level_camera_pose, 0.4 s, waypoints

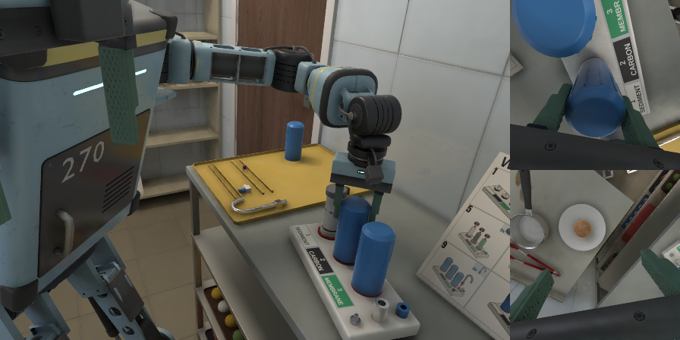R -120 104 222, 0 100 0, 30 0 96, 110. L 214 398 616, -1 100 0, -94 0 33, 58. Base. Camera 536, 2 44 90, 100 -4 0
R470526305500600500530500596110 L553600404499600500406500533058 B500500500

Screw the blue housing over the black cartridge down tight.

L554600404500600501464499593047
